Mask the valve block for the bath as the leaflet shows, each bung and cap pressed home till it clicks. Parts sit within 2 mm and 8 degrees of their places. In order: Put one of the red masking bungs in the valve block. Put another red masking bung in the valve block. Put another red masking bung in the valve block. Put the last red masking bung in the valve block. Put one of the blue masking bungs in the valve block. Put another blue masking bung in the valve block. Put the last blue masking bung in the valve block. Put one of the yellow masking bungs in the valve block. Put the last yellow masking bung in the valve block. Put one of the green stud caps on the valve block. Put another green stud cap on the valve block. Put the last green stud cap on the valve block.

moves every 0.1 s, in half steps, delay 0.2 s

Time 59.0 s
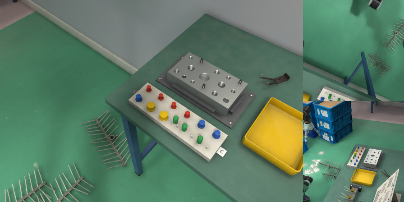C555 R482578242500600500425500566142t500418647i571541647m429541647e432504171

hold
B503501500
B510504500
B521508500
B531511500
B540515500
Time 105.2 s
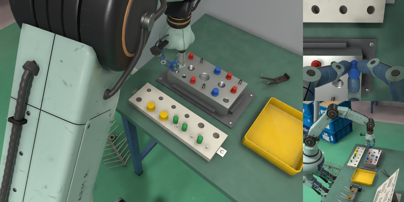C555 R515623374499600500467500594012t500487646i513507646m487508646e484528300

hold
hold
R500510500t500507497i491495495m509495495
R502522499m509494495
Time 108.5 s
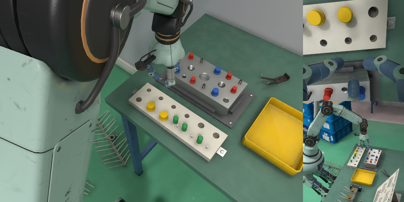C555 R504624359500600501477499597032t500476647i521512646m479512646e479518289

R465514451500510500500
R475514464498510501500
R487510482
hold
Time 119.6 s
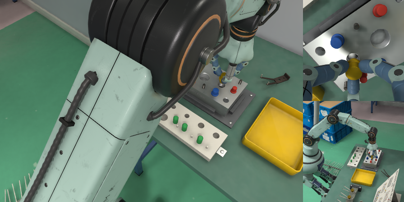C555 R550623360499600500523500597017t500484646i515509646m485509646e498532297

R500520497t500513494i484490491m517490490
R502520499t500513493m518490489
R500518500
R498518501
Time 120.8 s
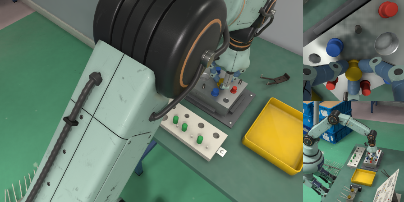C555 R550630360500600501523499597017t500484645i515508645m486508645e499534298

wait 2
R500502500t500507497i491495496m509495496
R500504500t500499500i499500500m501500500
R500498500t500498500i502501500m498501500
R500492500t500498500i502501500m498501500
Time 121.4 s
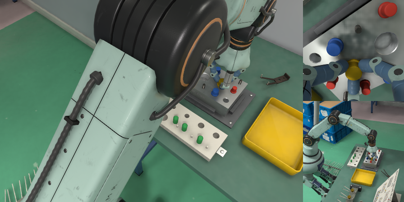C555 R550629360500600500523500597018t500483646i515508646m486509645e499534298

R500480500
R496468495500498500500t500501500i499499500m501499500
R487474472500486500500i499500500
R473486448500472500500t500500501m500500501
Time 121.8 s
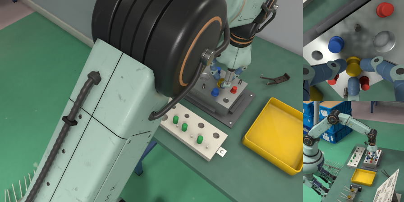C555 R550626360500600500523500597023t500481646i517509646m484510645e499533297

R460494425500466500500t500499501i501501501m499501501
R455500411500464500500t500498501
R452504403500464500500m499501500
R452506403498464501500i500501500
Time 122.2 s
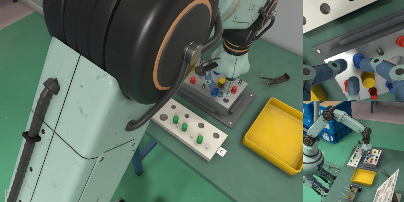C555 R543623347500600501503499600022t500481647i517509646m484510646e493524289

R453508408498464501500m499500500
R456510413497464500500
R464514429497466500500
R474516449498468501500
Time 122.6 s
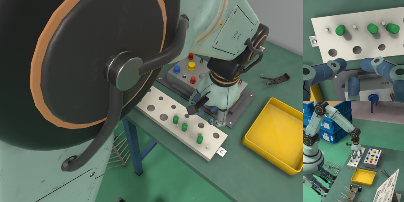C555 R532625327500600501475499597024t500480647i517510647m483510646e484514276

R487510472498480501500
hold
hold
R500500500500500500500
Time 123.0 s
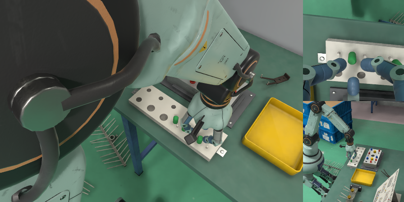C555 R528628317500600500458500591024t500480647i517510647m483510646e479510270

R500500500
hold
R500504500
R502516499
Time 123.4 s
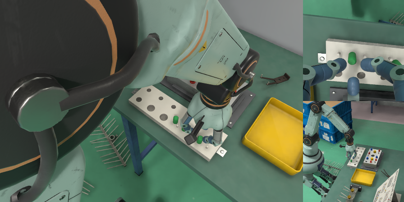C555 R528628317500600500458500591024t500480647i517510647m483510646e479510270

R502530496
R500534497
R500530500t500506500i496497500m504498500
R501520502
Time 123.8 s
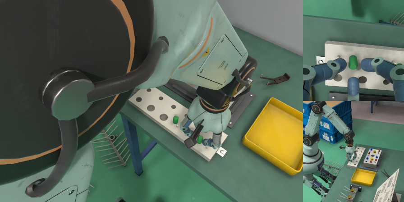C555 R528632317500600500458500591024t500480647i517510647m483510646e481511271

R500510500t500506500i496497500
R500504500t500506500i495497500m504498500
Rt500506500i495498500m504498500
Rt500501500i495497500m504498500
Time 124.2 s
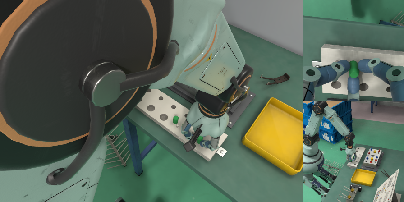C555 R528636317500600500458500591014t500486647i514508647m486508646e483512274

Rt500503498i496498498m503498498
R500498500t500507496i492495495m507496496
R500486500t500510495i490494493m509495494
R501472502t500509496
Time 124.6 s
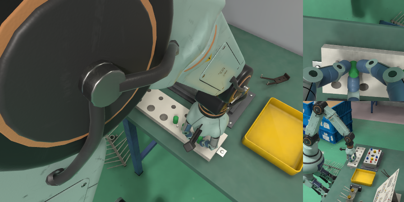C555 R528636317500600500458500591011t500487647i512507648m487507647e483512274

R511458514500502500500t500508496
R523450530i491495495
R543454553500504500500
R557462572500506500500
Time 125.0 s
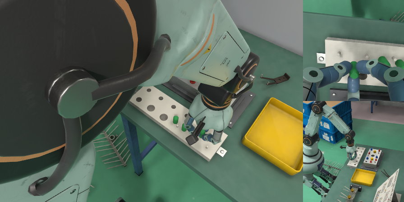C555 R529628319500600500458500591009t500489647i511506646m488507646e481511272

R564474582
R566482583500504500500
R568488584500506500500
R568492584
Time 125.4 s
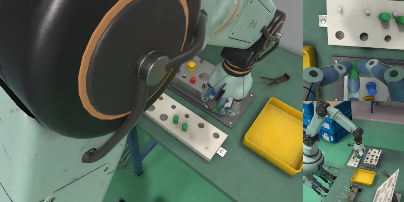C555 R542621335500600500461500592009t500489647i511506646m488507646e487516278

R564498582502504499500
R561502577502504499500
R551506564502504499500
R536510548502504499500
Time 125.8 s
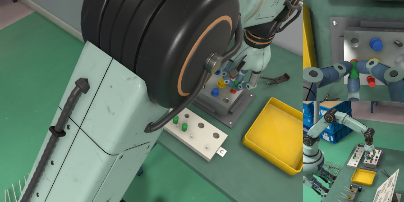C555 R558619354499600499465501594009t500489647i511506646m488507646e501533294

R519508525
hold
hold
hold
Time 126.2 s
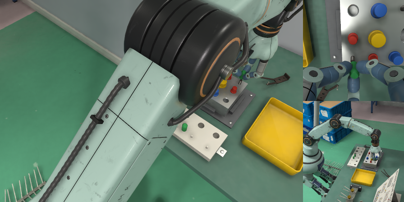C555 R563621361500600499467500594009t500489647i511506646m488507646e505540299

R502508499i490494494m509495495
R503516500t500508496i490493494m509494495
R502518499
R500516500
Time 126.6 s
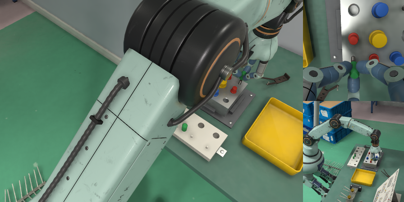C555 R563622361500600500467500594009t500489647i511506646m488507646e505540299

R500518500
R500524500
R500528500
R500528500
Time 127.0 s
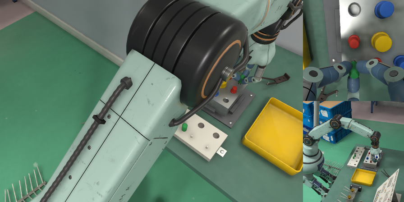C555 R563626361500600500467500594009t500489647i511506646m488507646e506541300

R500522500
hold
R501504502m509497496
R500494500
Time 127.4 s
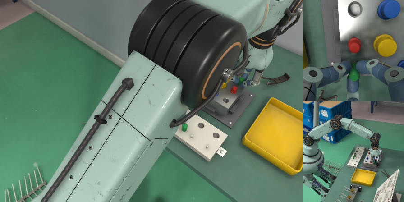C555 R563629361500600500467500594009t500489646i511506646m488505645e506542300

R500494500
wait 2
R501498502t500505498i495496497m505499498
R501500502t500501500i499500500m500499500
R500496500t500498500i502501500m498501500
R500488500t500496500i503502500m496502500
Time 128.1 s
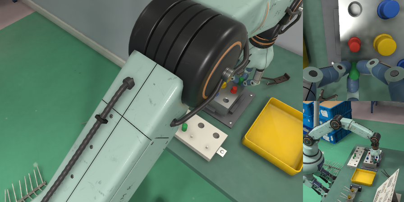C555 R564629361500600500467500594010t500488647i512507646m488506646e506542300

R500476500t500496499i503502499
R496470498t500501500i499500500m500501500
R477476483500496500500t500495500i503502500m498502501
R453486465500492500500
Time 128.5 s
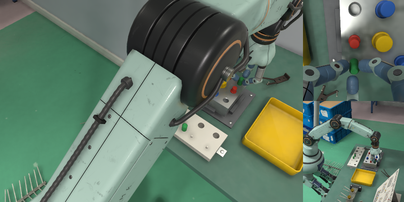C555 R563625361500600500467500594018t500484647i515509646m485507646e506541300

R434494450500490500500m498502501
R425498441500488500500
R420502438498488501500m499501500
R418504439498488501500m499501500
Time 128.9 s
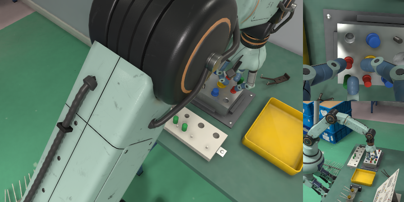C555 R552622352500600500461500592023t500480647i517510646m483509647e499531293

R417506437498488501500
R419508436498490501500
R421510439498490501500
R426512446498488501500
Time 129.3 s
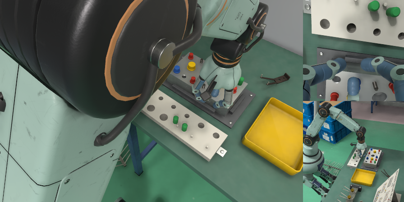C555 R535624339501600500453500588025t500480647i518510646m482510647e488518282

R441514455500488503500
R457516467500488503500
R480512483
R494504495
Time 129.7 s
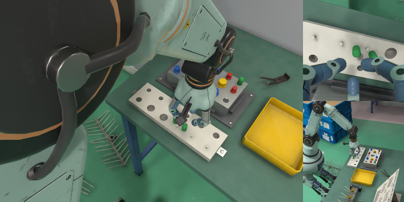C555 R519627327500600500444500583025t500480647i518510646m482510647e478511272

R500500500500500500500
hold
R500500500
R500502500
R501516502
R501530502
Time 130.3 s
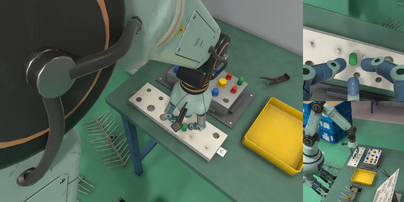C555 R518628326500600500444500583025t500480647i518510646m482510647e478510272

R501534502
R500530500t500506500i496498500m504498500
R500520500
R500510500t500506500i496498500m504497500
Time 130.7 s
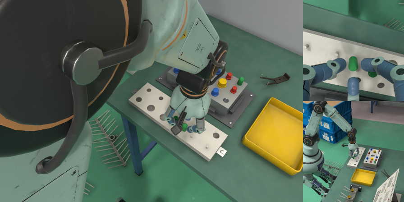C555 R518633327500600500444500583025t500480647i518510646m482510647e480512275

Rt500506500i496497500m505497500
Rt500506500i496497500m505497500
R500500500t500506500i496497500m505497500
Rt500503498i497498498m504498498
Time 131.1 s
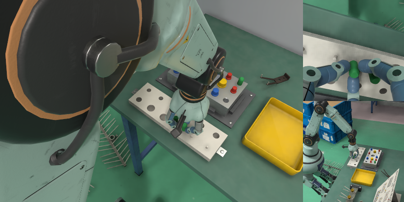C555 R518636327500600500444500583014t500487647i514508647m486508647e481513276

R500498500t500506496i493496496m508496495
R500486500t500508495i490494494m511494493
R501472502m510494494
R503458508500504500500i491495495
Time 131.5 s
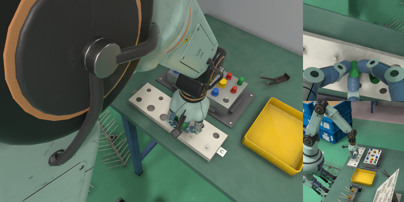C555 R518635327500600500444500583011t500488647i512507647m488507647e481513276

R510452520500510500500
R521452541500512500500i491496495
R532458561500510500500
R540470573498510501500
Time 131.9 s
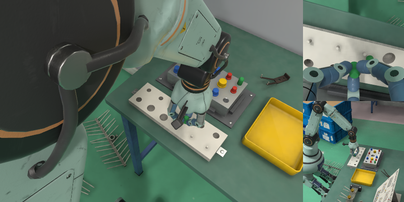C555 R519627329500600500447500585009t500489647i512506646m489507647e479511273

R541480577500512500500
R540490575500512500500
R538496569500510500500
R532504559502510499500
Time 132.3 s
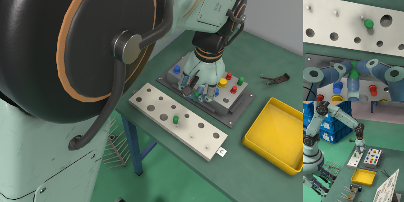C555 R528620344500600500454500589009t500489647i511507646m488506647e484516281

R523510543502510499500
R513508523
hold
hold
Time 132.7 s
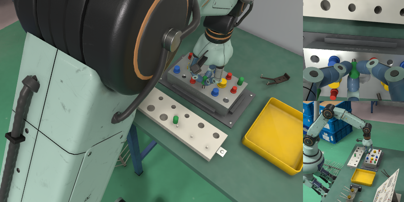C555 R535620357500600499462500592009t500489647i511507646m488506647e490524292

hold
hold
R499508498
R500516497t500508495i491496495m511494493
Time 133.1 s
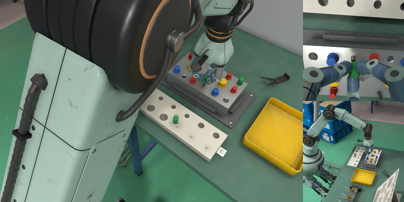C555 R535621357500600500462500592009t500489647i511507646m488506647e490524291

R502518499
R502518499
R500520500t500508496m511493494
R500524500
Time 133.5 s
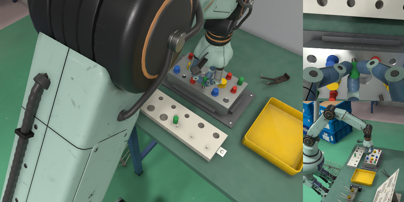C555 R535623357500600500462500592009t500489646i511507646m488507646e490524292

R500528500
R500528500
R500520500
hold
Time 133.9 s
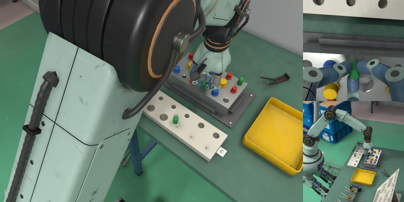C555 R535628357500600500462500592009t500489646i511507645m488506646e491526293

R500504500
R500494500
R500492500
hold
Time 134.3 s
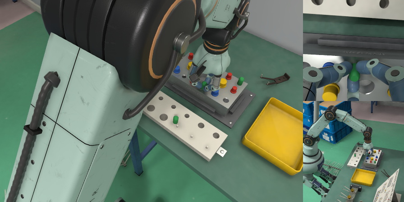C555 R535629357500600500462500592009t500489646i511506645m488506646e491526293

hold
R500498500t500506497i493497497m509495495
R500500500t500502499i498499499m503498498
R500496500t500499500i501501500m499501500
R500488500t500497500i503502500m497502500
R500476500t500496500i503502500m497502500
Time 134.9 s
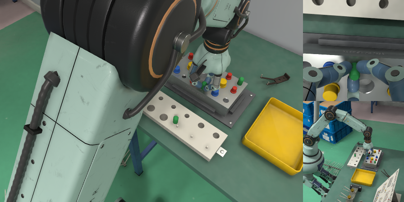C555 R535628357500600500462500592011t500489646i512507646m487507647e491526293

R498468497500498500500t500500499i500500499m500499500
R486476485500486500500t500494500i503502500m497502500
R473488471500472500500
R459496456500466500500i503502501
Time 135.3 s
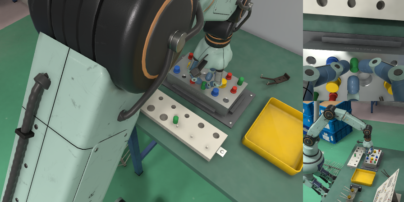C555 R535623356500600500460500592016t500486646i514508646m485508647e490524292

R451500449500464500500
R449504446500464500500t500499500
R449508446498464501500
R450512447498464501500
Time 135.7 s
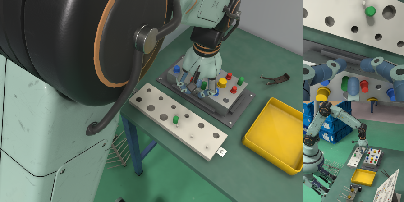C555 R525623347501600501438500578024t500480646i517510646m482510647e485518284

R455514451498466501500
R463518461498466501500
R474518472500468500500
R488512487500480500500
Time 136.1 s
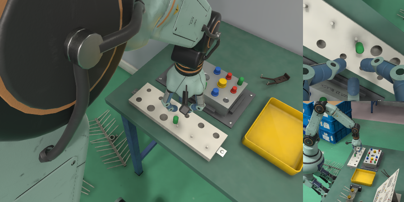C555 R515625335500600500419500559024t500480646i517510646m482510647e479512276

hold
R500502500498498501500
R500500500
hold
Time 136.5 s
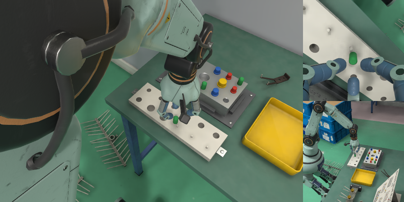C555 R512628333500600500412500548024t500480646i517510646m482510647e477511274

R500502500
R500516497
R500530497
R499534498
R500530500t500504500i496498500m504498500
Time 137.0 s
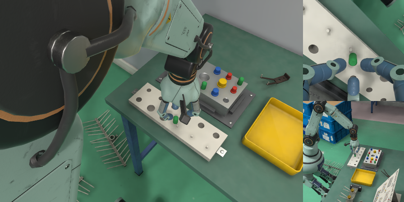C555 R512629333500600500412500548024t500480646i517510646m482510647e478512275

R500520500
R500510500t500504500i496498500m504497500
Rt500504500i496498500m505497500
Rt500504500i496498500m505497500
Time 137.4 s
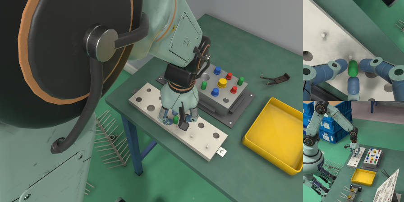C555 R512635332500600500412500548018t500483646i514509646m485509647e480513278

Rt500504500i496497500m505497500
Rt500501500i499499500m502499499
R500498500t500503498i495497497m506497496
R500486500t500507496i491495494m510494493
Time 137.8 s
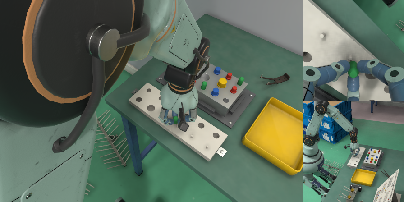C555 R512636332500600500412500548012t500486647i512507647m488507648e480513278

R501470502500502500500i490495494m510494494
R506456515502512499500
R515450534500522500500i492496496
R529454561498526501500
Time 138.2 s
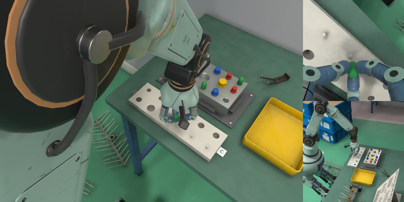C555 R513632333500600500413500549009t500487646i511506646m489506646e479512277

R538464584500528500500
R545474596500528500500
R545482596500526500500
R545488599500526500500
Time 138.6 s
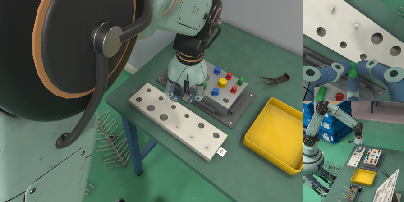C555 R518622345500600500423500564009t500487646i511506646m489506646e481515281

R545492599502528499500
R545496596502528499500
R542502589502526499500
R534508572502526499500
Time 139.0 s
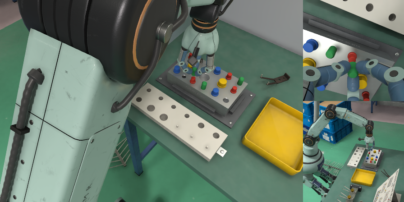C555 R528619366500600499438501579009t500487646i511506646m489506646e488527296

R526510553502526499500
R515506529503516500500
R504502509
hold
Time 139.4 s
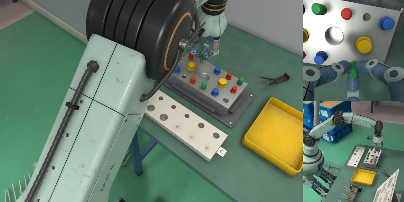C555 R536620382500600499455501589009t500487646i511506646m489506646e494542309

R500500500502500499500
hold
hold
R500508500t500507496i491495495
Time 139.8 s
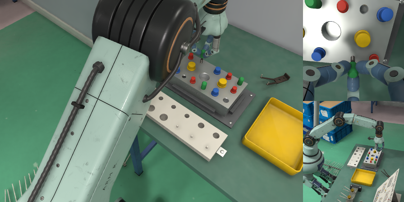C555 R537621384500600500457500590009t500487646i511506646m489506646e495542309

R500516500t500508496
R500518500m510494495
R501516502
R501518502
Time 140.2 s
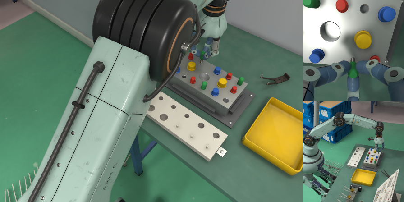C555 R537623384500600500457500590009t500487646i511506646m489506646e495543310

R500524500
R500528500
R500530500
R500522500
